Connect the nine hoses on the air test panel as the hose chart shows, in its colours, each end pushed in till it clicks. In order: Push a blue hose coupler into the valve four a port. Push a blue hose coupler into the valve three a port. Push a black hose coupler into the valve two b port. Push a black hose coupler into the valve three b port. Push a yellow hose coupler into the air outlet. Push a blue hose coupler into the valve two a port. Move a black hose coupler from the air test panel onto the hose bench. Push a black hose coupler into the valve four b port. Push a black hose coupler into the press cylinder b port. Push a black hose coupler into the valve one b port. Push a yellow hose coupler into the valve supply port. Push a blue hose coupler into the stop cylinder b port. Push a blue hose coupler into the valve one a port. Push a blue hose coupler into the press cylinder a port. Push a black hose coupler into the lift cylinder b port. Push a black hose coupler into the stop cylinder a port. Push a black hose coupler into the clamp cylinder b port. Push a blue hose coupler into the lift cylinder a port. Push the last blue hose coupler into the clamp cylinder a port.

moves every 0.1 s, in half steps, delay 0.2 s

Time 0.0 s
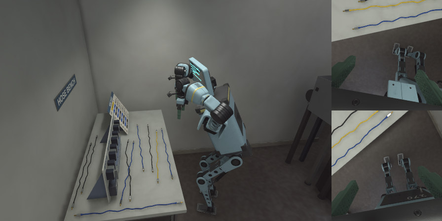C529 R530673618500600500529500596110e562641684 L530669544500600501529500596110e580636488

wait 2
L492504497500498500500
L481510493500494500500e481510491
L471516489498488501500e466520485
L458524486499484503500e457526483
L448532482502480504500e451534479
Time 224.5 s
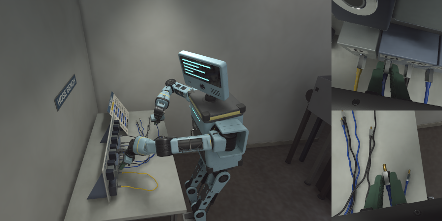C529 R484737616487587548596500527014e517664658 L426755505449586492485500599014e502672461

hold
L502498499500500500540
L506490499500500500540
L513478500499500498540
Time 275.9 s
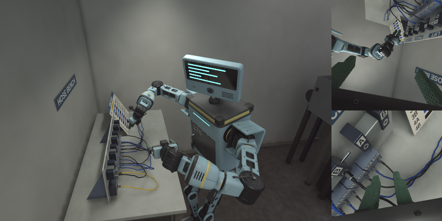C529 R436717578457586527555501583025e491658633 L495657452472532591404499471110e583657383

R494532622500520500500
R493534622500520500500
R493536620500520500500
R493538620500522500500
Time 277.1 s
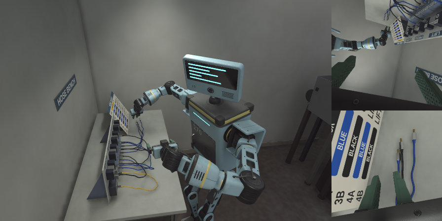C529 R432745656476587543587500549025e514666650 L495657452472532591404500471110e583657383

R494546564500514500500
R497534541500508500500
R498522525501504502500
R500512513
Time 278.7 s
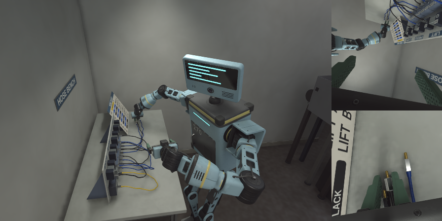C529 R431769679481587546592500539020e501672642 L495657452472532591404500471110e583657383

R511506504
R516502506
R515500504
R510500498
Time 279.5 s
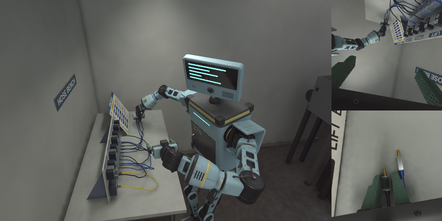C529 R435770678481587546592500539020e503672643 L495657452472532591404500471110e583657383

hold
hold
R499500498500500500480
hold
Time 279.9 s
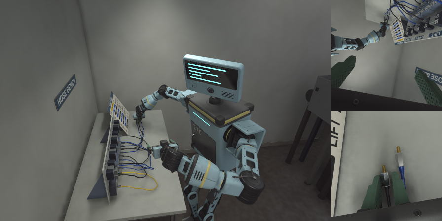C529 R435770678481587546592500539019e503672643 L495657452472532591404500471110e583657383

hold
hold
hold
hold
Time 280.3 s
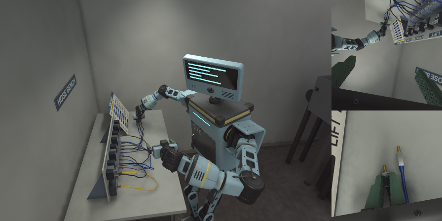C529 R435770678481587546592500539012e503672643 L495657452472532591404500471110e583657383

hold
hold
R501500502
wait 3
R503494492500498500500
R505484482500494500500
R507468464500486500500
R508452446500478500500
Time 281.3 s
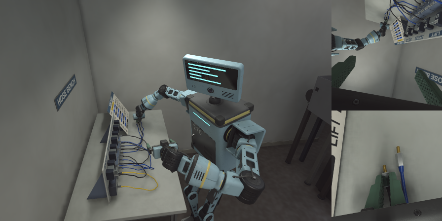C529 R435768676479587546591500541012e505671645 L495657452472532591404500471110e583657383

R505440425500468500500
R502434409500460500500
R498434400500454500500
R494436397500454500500
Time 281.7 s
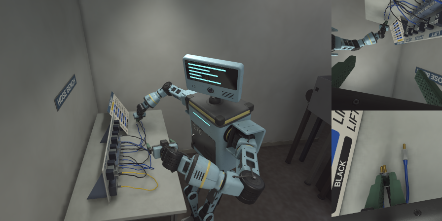C529 R436758663471586541582500557012e516666651 L495657452472532591404500471110e583657383

R489438395500456500500e523500511
R488440393499456498500
R486440392499456498500
R485442390500456500500
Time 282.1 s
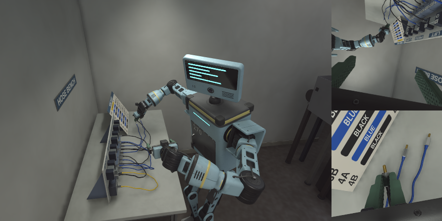C529 R434742638458586528555500583012e521665654 L495657452472532591404500471110e583657383

R481444388500454500500
R481446388500452500500
R475454393500450500500
R471462399500448500500
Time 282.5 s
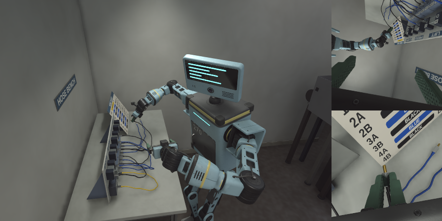C529 R431731617452587514528500596012e517664652 L495657452472532591404500471110e583657383

R466478417498454501500
R465492439498464501500
R472500462500478500500
R480504481500490500500
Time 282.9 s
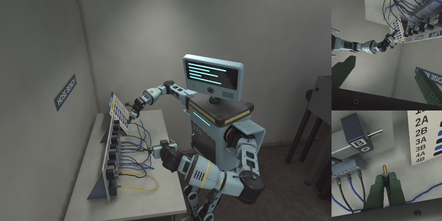C529 R424725597450587497493500600012e509664647 L495657452472532591404500471110e583657383

R490502493498496501500
hold
R501500502500500500500
hold
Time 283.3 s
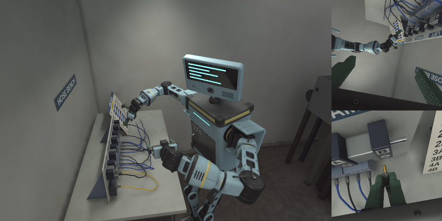C529 R420725593450586492485501599012e506664646 L495657452472532591404500471110e583657383

hold
R495502503
R489502505499498498500
R485500505
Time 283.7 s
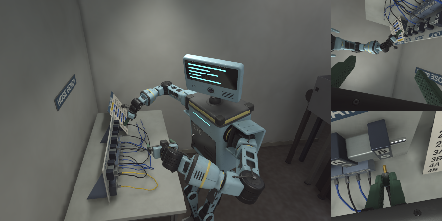C529 R420726593450586492485500599012e506665646 L495657452472532591404500471110e583657383

R479500503
R479500498
R481498498
R481496498
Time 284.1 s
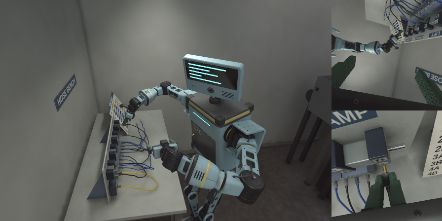C529 R416726594451587491484501599012e504665644 L495657452472532591404500471110e583657383

R477498497499500503500
R475496498499500507500
R475494498
R472492497499502507500
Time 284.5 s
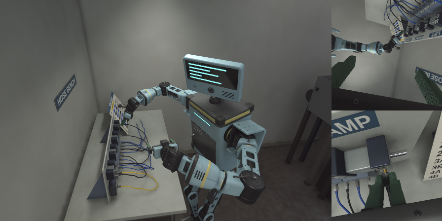C529 R414726594451587491484501599012e502665643 L496657452472532591404500471110e583657383

R471492498500502509500
hold
R479492498
R491496500500500504500
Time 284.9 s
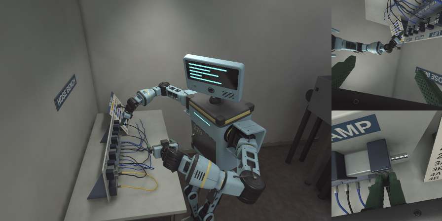C529 R413726593452587492484501599012e501665642 L496657452472532591404499471110e583657383

R503498503500500500500
R505500502
hold
hold
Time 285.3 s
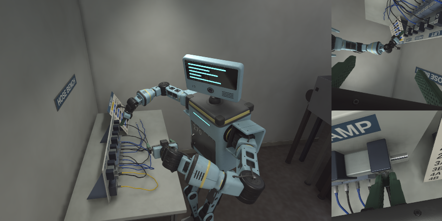C529 R413726593451587492484501599012e502665643 L495657452472532591404500471110e583657383

hold
R500500500500500500500
hold
hold
hold
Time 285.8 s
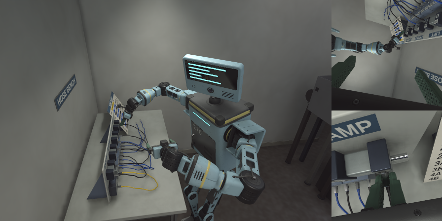C529 R413726593451587492484501599012e502665643 L495657452472532591404500471110e583657383

R503500501500500500513
R503498503
R506498504499500498500
hold
R502498499
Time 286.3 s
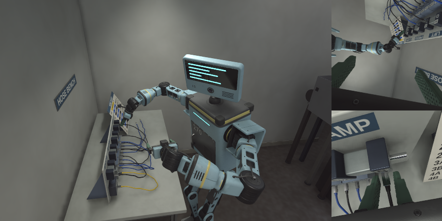C529 R414726594452587491484501599025e502665643 L495657452472532591404500471110e583657383

R506490499
R513478505500502500500
R524466520500510500500
R534458535500520500500
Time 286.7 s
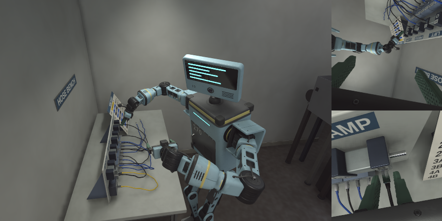C529 R415723594452587492485501599025e504664644 L495657452472532591404500471110e583657383

R537470562500534500500
R538488586500546500500
R535512605500552500500
R530530614500554500500
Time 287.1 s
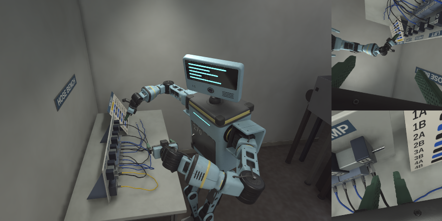C529 R424717610451587506514501599025e513663650 L495657452472532591404500471110e583657383

R528542619501552497500
R527548620502550499500
R527550615500548500500e530504513
R528554613500546500500
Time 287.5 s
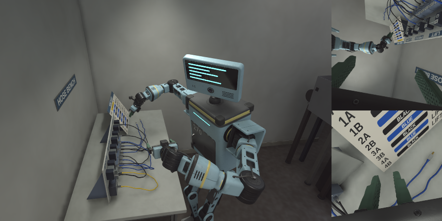C529 R430727635457587524550500586025e522663654 L495657452472532591404500471110e583657383

R525556612500546500500
R525564612502550499500
R523564606502550499500
R522568600500548500500
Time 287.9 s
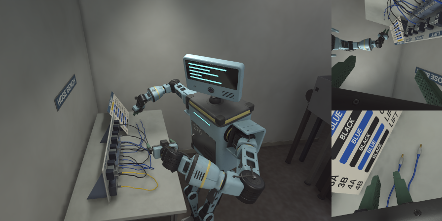C529 R436739660469587538578500563025e524663655 L495657452472532591404500471110e583657383

R520568587500542500500
R516562568500534500500
R512548545500522500500
R507530525502512499500
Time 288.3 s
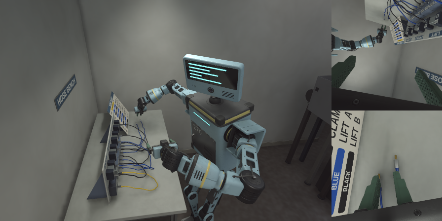C529 R440753677481587546593500538025e518665652 L495657452472532591404500471110e583657383

R502514510
hold
hold
hold
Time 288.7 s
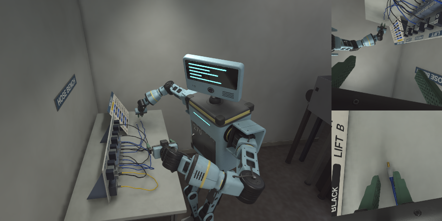C529 R441756679483587547594500535025e515666651 L495657452472532591404500471110e583657383

R500500500
hold
R499502498
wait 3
R501506502
R501516506
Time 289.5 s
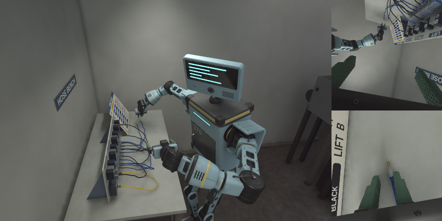C529 R441756679483587547594500535025e515666651 L495657452472532591404500471110e583657383

R502530510
R502538514
R501536513
R502532508
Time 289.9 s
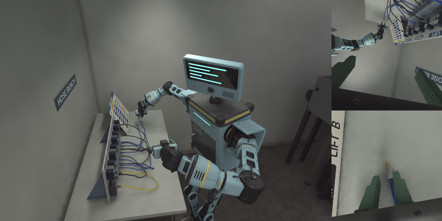C529 R441762681483587547594500535025e512668649 L495657452472532591404500471110e583657383

R500528504
R497522503
R499518503
R501512502
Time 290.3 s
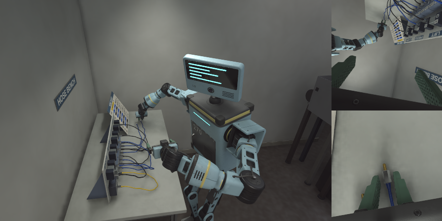C529 R441768683483587547594500535025e508670647 L495657452472532591404500471110e583657383

R500506500
hold
hold
R500500500500500500475
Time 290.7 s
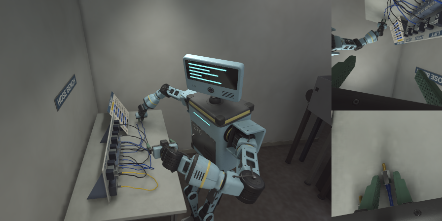C529 R441770683483587547594500535025e507671646 L495657452472532591404500471110e583657383

hold
hold
hold
hold
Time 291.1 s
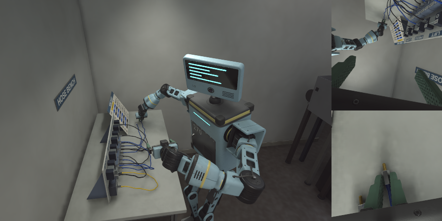C529 R441770683483587547594500535014e507671646 L495657452472532591404500471110e583657383

hold
R506496493498502501500
R511488482498504501500
R524476462500506500500
R538466443499510498500
R548458423497512499500
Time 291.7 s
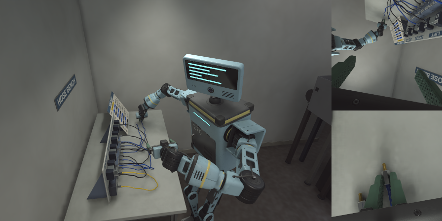C529 R443768680483587547594500533014e511668649 L495657452472532591404500471110e583657383

R556458412497514499500e550486528
R564462405497514499500e547490520
R570468398497514497500e535494515
R571476397498512496500e519496507
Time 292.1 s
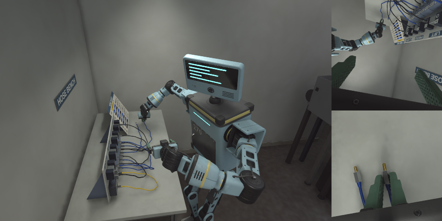C529 R454759663487588547597501525014e521665654 L495657452472532591404500471110e583657383

R570484395499510498500e508502503
R570492395499508498500
R567492392497508499500
R566496390497508497500
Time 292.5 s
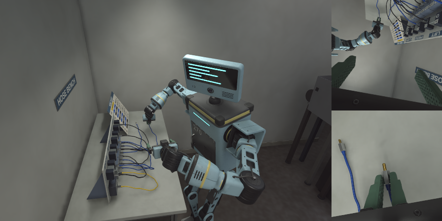C529 R469754640491588547599501517014e524665655 L495657452472532591404500471110e583657383

R561496388
R556496386499504498500
R550494384
R544492381499500498500
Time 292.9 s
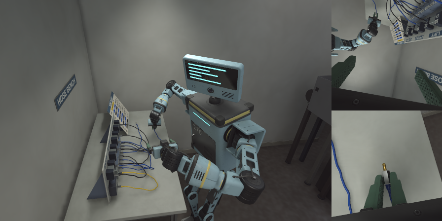C529 R483753613494589545599501512014e514667650 L495657452472532591404500471110e583657383

R536490378499496498500e398524422
R532490378497490499500e399522405
R525488378496484500500e408522397
R525488376494476496500e418524388
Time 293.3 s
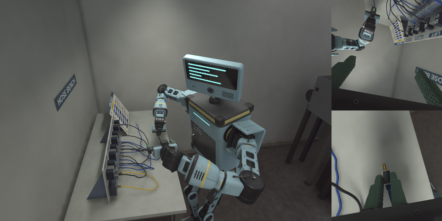C529 R490751590493589545599501514014e493672634 L495657452472532591404500471110e583657383

R519486374492468497500e428520381
R512482373492462497500
R508478373491456495500
R500474377491448495500
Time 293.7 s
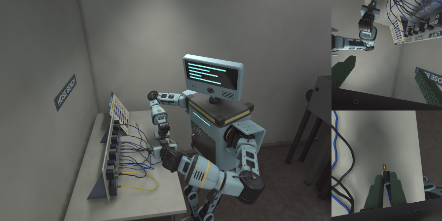C529 R495748563486591538594500534014e476676608 L495657452472532591404500471110e583657383

R490470383494442496500
R476462390497440497500
R462456399497440499500e487458433
R446452412499438503500e492448453
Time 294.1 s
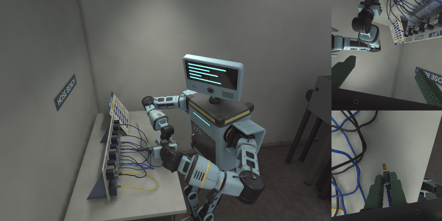C529 R493741534475593525570500572014e470674586 L495657452472532591404500471110e583657383

R433450421503438505500
R419448425502440510500
R408450430502444510500
R399460439501448511500
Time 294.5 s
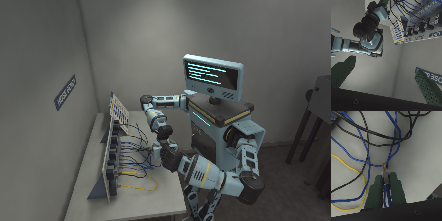C529 R479730516463592512531500595014e469663579 L495657452472532591404500471110e583657383

R397470448501456511500
R402482459501466511500
R410494467499474507500
R422502474498482505500
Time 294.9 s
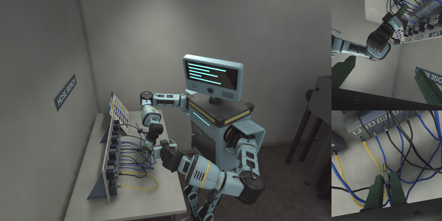C529 R459724505455589500501500600014e469658579 L495657452472532591404500471110e583657383

R432506481498488505500e501498497
R441508487500492504500
R450506488499494503500
R465508492499496503500
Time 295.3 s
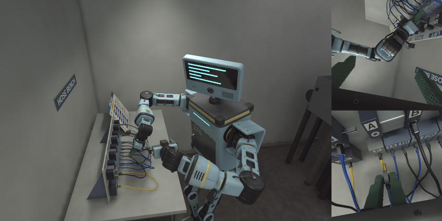C529 R443724500451587494488500599014e469658578 L495657452472532591404500471110e583657383

R478504495
R490502498500498500500
hold
R500500500
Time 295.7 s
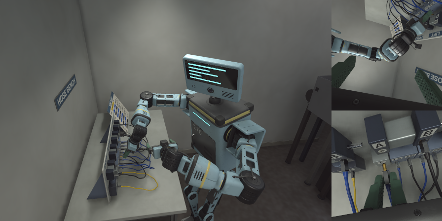C529 R436725498450586493486500599014e469659577 L495657452472532591404500471110e583657383

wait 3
R500500500
hold
R498500501
R493500499
R485500500
R480502500
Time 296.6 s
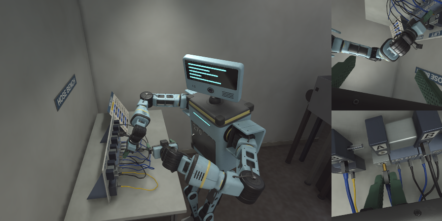C529 R435725498451587493485500599014e469659577 L495657452472532591404500471110e583657383

R478502499498500501500
R477500497
R477498497
R481498498
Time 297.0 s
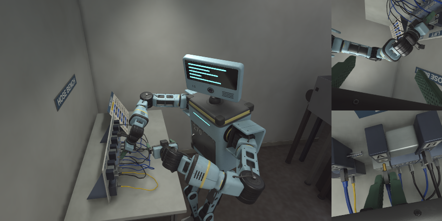C529 R430725498451587492485501599014e469660577 L495657452472532591404500471110e583657383

R479498498500500504500
R473498499
R474496501499502507500
R471496500
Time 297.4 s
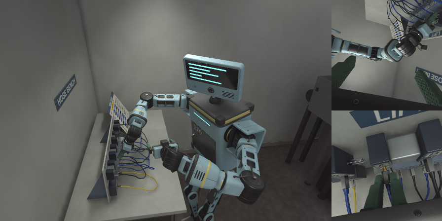C529 R428725498451587492485500599014e469660576 L495657452472532591404500471110e583657383

R470496501
R474496501
R481496502
R492498502499500503500
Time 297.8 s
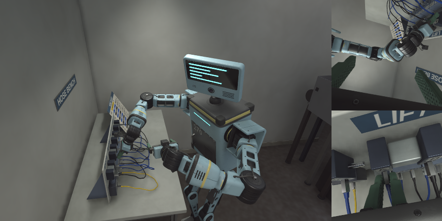C529 R427725498450586492485501599014e469660576 L496657452472532591404499471110e583657383

R504500500500500500500
R506500499
hold
hold
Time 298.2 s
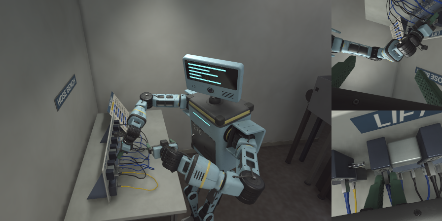C529 R427725498450586492485501599014e469660576 L495657452472532591404500471110e583657383

R502498499500500500500
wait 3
R500500500
hold
hold
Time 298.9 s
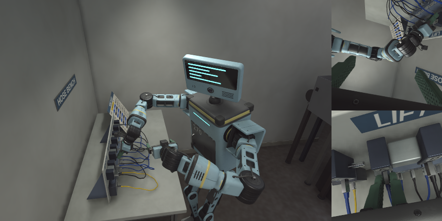C529 R427725498450586492485501599014e469660576 L495657452472532591404500471110e583657383

hold
R500500500500500500511
R503500501
R504498500
R504498500
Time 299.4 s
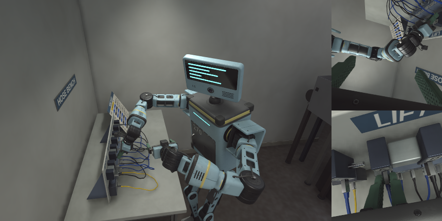C529 R427725498450586492485500599025e469660576 L495657452472532591404500471110e583657383

R502498499499500498500
R505492502
R511480504
R519464518500504500500
